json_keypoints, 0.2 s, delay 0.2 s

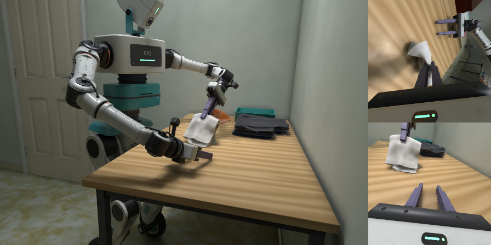R 536 -99 798, 6 93 -37, 100 -7 0, 45. L 410 101 893, -4 -69 -72, -4 -72 69, 11. Base. Camera 997 -857 1120, -58 79 -22, 80 59 2
{"right": {"points": [528.1, -210.3, 842.4, 503.2, -96.8, 797.9, 568.5, -101.4, 797.8]}, "left": {"points": [415.5, 184.2, 979.4, 409.7, 90.1, 903.6, 411.1, 112.5, 882.1]}, "base": [0.0, 0.0, 0.000]}

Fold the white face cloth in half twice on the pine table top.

{"right": {"points": [527.9, -210.4, 842.8, 503.2, -96.9, 798.2, 568.4, -101.6, 798.1]}, "left": {"points": [400.0, 205.4, 975.0, 401.5, 111.8, 898.8, 401.2, 131.1, 879.9]}}
